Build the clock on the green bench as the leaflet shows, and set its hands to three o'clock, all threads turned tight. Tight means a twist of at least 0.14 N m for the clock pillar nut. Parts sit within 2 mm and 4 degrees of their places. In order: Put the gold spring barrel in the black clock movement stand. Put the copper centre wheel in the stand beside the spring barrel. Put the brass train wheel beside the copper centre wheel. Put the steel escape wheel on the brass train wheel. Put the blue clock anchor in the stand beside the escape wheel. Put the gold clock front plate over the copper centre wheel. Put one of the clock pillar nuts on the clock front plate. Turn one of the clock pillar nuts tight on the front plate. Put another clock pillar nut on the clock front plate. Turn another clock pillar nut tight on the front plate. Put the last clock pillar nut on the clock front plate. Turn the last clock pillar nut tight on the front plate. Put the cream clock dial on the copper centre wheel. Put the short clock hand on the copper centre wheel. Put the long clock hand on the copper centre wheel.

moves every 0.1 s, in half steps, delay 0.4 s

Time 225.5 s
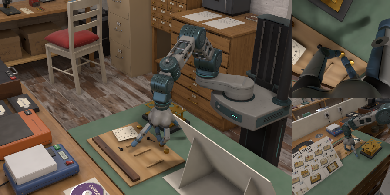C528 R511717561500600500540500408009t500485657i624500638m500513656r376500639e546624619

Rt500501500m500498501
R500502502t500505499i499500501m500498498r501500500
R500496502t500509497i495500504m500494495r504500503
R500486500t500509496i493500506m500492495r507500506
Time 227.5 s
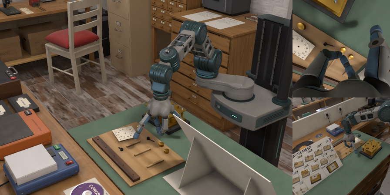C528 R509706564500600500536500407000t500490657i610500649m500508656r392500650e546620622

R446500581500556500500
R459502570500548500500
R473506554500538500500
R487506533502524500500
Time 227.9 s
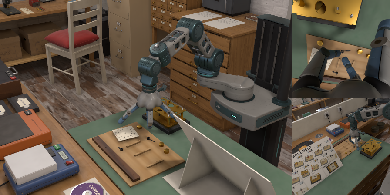C528 R497706579500600500500500400011t500485658i623500639m500515657r377500639e543620631

R494504516
R498500502500502500500
R500500498
hold
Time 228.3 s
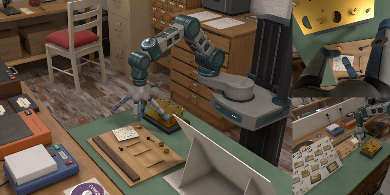C528 R489706593500600499465499406012t500485658i624500638m500515657r376500638e541619639

hold
hold
R500518500
R500534500
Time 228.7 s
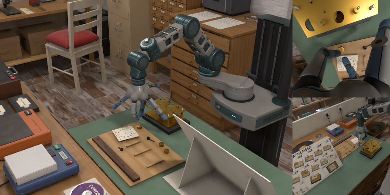C528 R488707595500600500460500408012t500485658i624500638m500515657r376500638e540619639

R500538500
R502534500
R502528500
R500522500e494516497
R500514500
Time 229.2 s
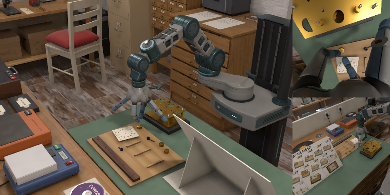C528 R488710595500600500460500408012t500485658i624500638m500515657r376500638e540620639

hold
hold
hold
Rt500506499m500495500
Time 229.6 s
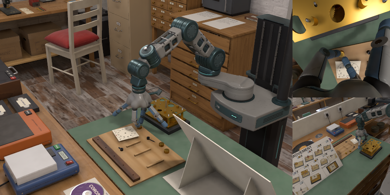C528 R488716595500600500460500408012t500485658i624500638m500515657r376500638e539622638

hold
Rt500506500m500495500
Rt500505500m500495500
Rt500501500m500499500
Rt500503497i499500501m500494496r502500502
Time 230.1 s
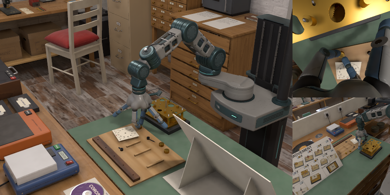C528 R488717595500600500460500408010t500486658i624500638m500515657r376500638e539623638

Rt500506496i496500504m500490494r506500505
Rt500507496i493500506m500489494r507500506
R500496500i493500506m500489494r507500505
R500490500i493500505r507500505
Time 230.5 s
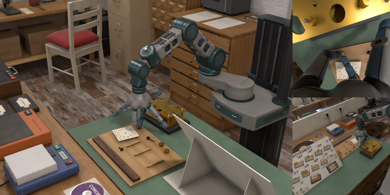C528 R488716595500600500460500408002t500490658i624500638m500511658r376500638e539622638

R498478500i493500505r507500505
R498466500i493500505r507500505
R500460500i493500505r507500505
R502460500i493500505r507500504
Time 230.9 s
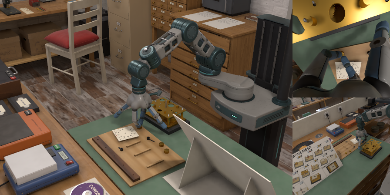C528 R488717595500600500460500408002t500490657i618500643m500511658r382500643e539622638

R500470498i494500504r507500504
Ri497500502r508500504
R500498500
Rr506500503
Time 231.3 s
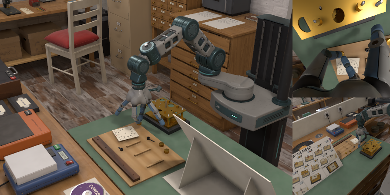C528 R488710595500600500460500408002t500490657i610500649m500511658r391500649e540620639

hold
R500496500500498500500
R498478496500484500500
R497456492500466500500
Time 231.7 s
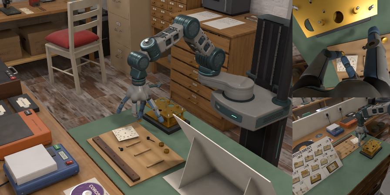C528 R488707595500600500460500408002t500490657i605500653m500511658r399500654e541619639

R501438490500448500500
R513432493502434500500
R528438501502428500500
R543452508500428500500
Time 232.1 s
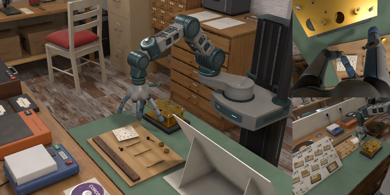C528 R488705595500600500465500406002t500490657i605500653m500511658r402500656e541619639

R563470516500428500500
R578482526500426500500
R586492528502426498500
R586498528502428498500e558480546
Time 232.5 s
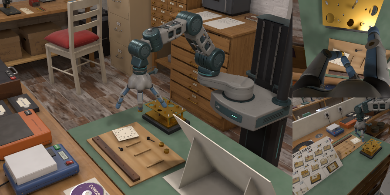C528 R490692594500600500508500400002t500490657i605500653m500511658r403500656e544615641

R580498524500428498500e554484543
R571496519500426498500e545488534
R553494509500426498500
R540492500502426500500
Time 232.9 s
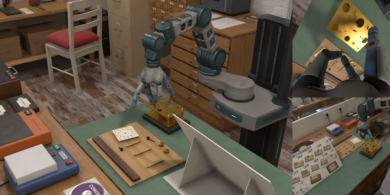C528 R505687598499600500558500418002t500490657i605500653m500511658r403500656e555608649

R536492499502426500500
R540496502500428498500
R549502511500432498500
R554506519500436500500
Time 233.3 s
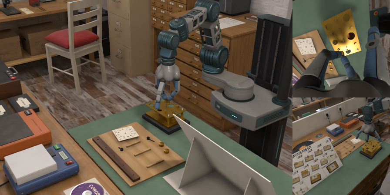C528 R520687602500600500591500459002t500490657i605500653m500511658r403500656e565605656

R548506519500450500500
R537506516500466500500
R519504510500484498500
R508500505500494498500
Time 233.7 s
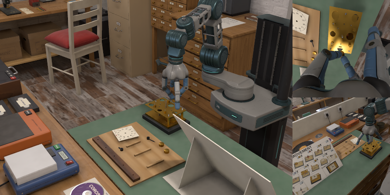C528 R529686603500600500599500511002t500490657i605500653m500511658r403500656e570603660

hold
hold
hold
R498520500
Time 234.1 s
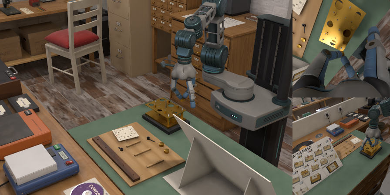C528 R537687606500600500593500537002t500490657i605500653m500511658r403500656e575602665

R498540500
R498544500
R498534500
R500524500
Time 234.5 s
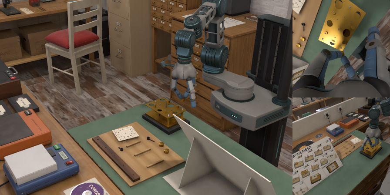C528 R537687606500600500593500538002t500490657i605500653m500511658r403500656e575602665

R500516500
R500510500
R500506500
R500504500
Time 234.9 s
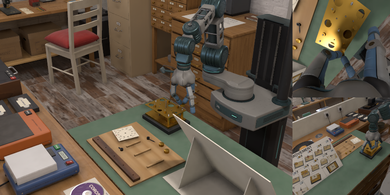C528 R536695606500600500593500538002t500490657i605500653m500511658r403500656e573603662

hold
hold
hold
R500502500t500506497i501500499m500491495
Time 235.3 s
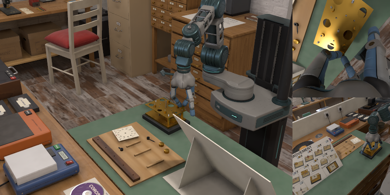C528 R536698606500600500593500538002t500490657i605500653m500511658r403500656e572603661

Rt500505497m500492495r499500500
R500504500t500504498i502500499m500493496r497500499
R500504498500508500500i500500499r495500498
R500502498500546500500i502500499m500494497r494500497
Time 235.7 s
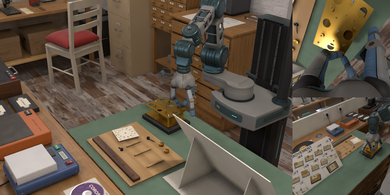C528 R536698606500600500593500538002t500490657i605500653m500511658r403500656e572603661

R500502498500588500500t500503498i503500498r494500497e506506499
R500502498500610500500i502500499r494500497
R500502498500614500500i504500497r495500497
R500502498500614500500
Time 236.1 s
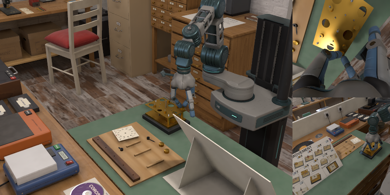C528 R537699606500600500595500532003t500490657i606500652m500512657r399500654e572603661

R498502498500616500500t500503499m500495498r497500497
R500502500500616500500i500500499r498500498
R498502500500614500500i499500500e506508499
R500502500500614500500r499500499
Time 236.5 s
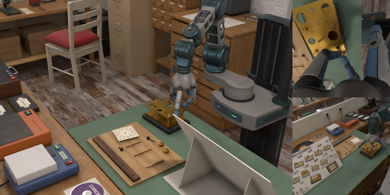C528 R537699606500600500590500457003t500490657i610500649m500511657r392500651e573604661

R500502500500614500500
R500502500498614500500
R500502500498614500500
R500502498498614500500
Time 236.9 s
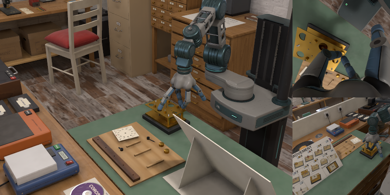C528 R536699606500600500528500404002t500490657i610500648m500511657r390500649e574604661

R500502498500614498500e506508497
R500502498498614500500i501500500r499500500
R500502498498614500500
R498502498498612500500
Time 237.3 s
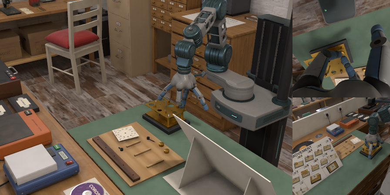C528 R537699606500600500448500415002t500490657i610500648m500511657r390500648e574605661

R498502498500614500500
R498502498500614500500
R498502498498614500500
R498502500498614502500
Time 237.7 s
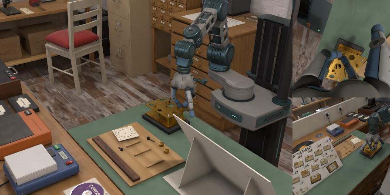C528 R537699606500600500402500481002t500490657i611500648m500511657r389500648e575606660

R498502500500614502500
R498502500500614500500
R498502500500614500500
R498502500500614500500
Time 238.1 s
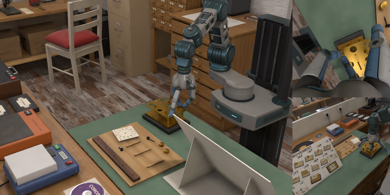C528 R537699606500600500420500559002t500490657i611500648m500511657r389500648e576606660

R498502500500608500500
R498500500500570500500
hold
hold
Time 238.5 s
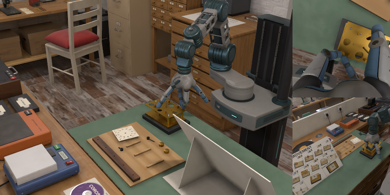C528 R537699606500600500489500599002t500490657i611500648m500511657r389500648e576607660

hold
R498498502t500502499i501500499m500496498r499500499
R498494502500492502500t500500499i506500495m500499499r494500496
R498494502500456502500t500497500i511500491m500502500r489500492
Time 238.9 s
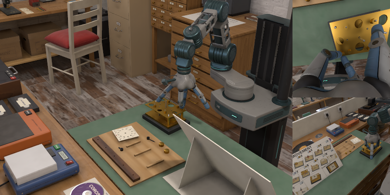C528 R537699606500600500530499595002t500490657i611500648m500511657r389500648e576607660

R502498500500414500500t500496500i511500491m500504500r489500491
R502500498500392500500
R500500500500388500500
R500500500500388500500
R500500500502388500500
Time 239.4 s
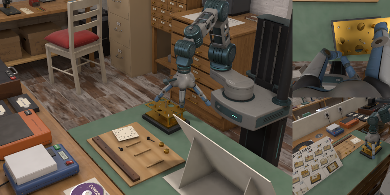C528 R537698606500600500509500600004t500488657i619500643m500511657r381500643e576607660

R498500500500388500500e498500500
R500500500500388500500
R500500500500388500500
R500500500502388500500
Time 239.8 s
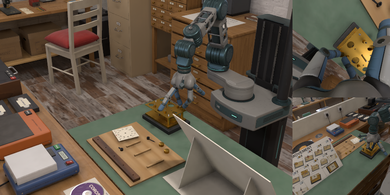C528 R537698606500600500434500575009t500486657i623500638m500514657r376500638e575605661

R500500500502388500500
R500500500500388500500
R500500500500388500500
R500500500500388500500e502502500
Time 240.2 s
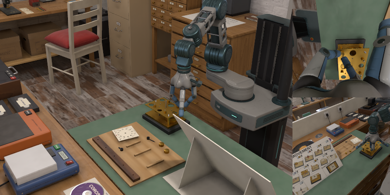C528 R537698606500600499400500503010t500486657i624500638m500514657r376500638e574605661

R500500500502388502500
R502500500502388502500
R500500498500388500500
R498500500500388500500
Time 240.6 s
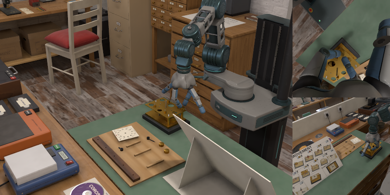C528 R537698606500600500430500429010t500486657i624500638m500514657r376500638e573604661

R500500500500388500500
R500500500502388500500
R500500500502388502500
R500500500500388502500
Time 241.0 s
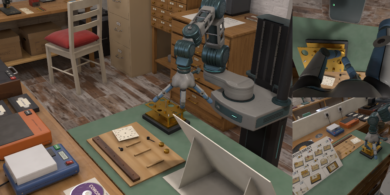C528 R537698606500600500504500400010t500486657i624500638m500514657r376500638e573603661

R500500500500388500500
R500500500502388500500e502504498
R500500500500388500500
R502500500500388500500
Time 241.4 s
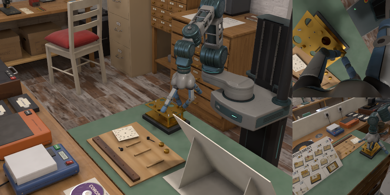C528 R537698606500600500576500435010t500486657i624500638m500514657r376500638e572603661

R500500498500388502500
R500500500500396502500
R500502500500434500500
R500508500t500504500m500496500
